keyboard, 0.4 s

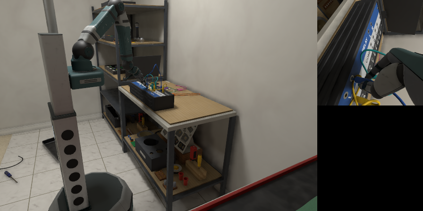R -89 407 1529, 64 77 -2, 0 3 100, 0, tips 18 37 123, 16 58 125, 7 45 63. Base. Camera 1339, 0 35 94, 100 0 0

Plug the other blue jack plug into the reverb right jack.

> d1 f9
